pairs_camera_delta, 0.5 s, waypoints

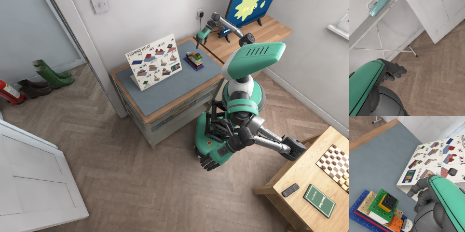R 220 -585 1289, -8 46 89, -78 53 -34, 47, tips 15 5 122, 15 90 124, 6 43 74, -10 40 66, -21 39 59. L 189 209 791, -4 47 88, 86 -43 27, 96, tips 15 12 123, 21 -106 124, 4 -106 125, -13 -107 122, -28 -104 102. Base. Camera 1054, 4 -46 -88

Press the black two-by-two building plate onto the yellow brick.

R: position x=+60 y=-98 z=+40 rotation rx=-0.6 ry=+1.3 rz=-0.7 grip=+7 thumb thumb_x=+1 thumb_y=-5 thumb_z=+2 index index_x=+0 index_y=+5 index_z=+1 middle middle_x=+0 middle_y=+0 middle_z=+0 little little_x=+0 little_y=+0 little_z=+0 | L: position x=+0 y=+0 z=+0 | base forward=+0 left=+0 turn_left=+0.0
